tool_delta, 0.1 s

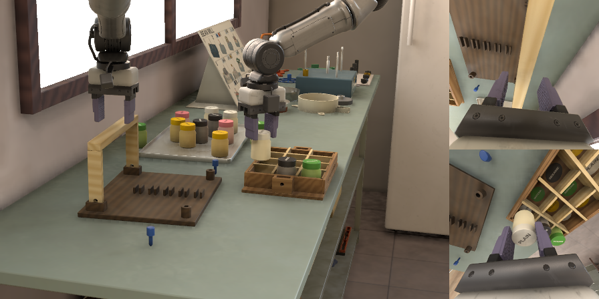R 90 413 1646, 0 100 0, 86 0 50, 39. L -229 360 1559, 0 100 0, -98 0 18, 55. Base. Camera 539, 0 27 96, 100 -2 0

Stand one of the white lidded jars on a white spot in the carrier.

R495501509500500500490 L500500500 B500500500
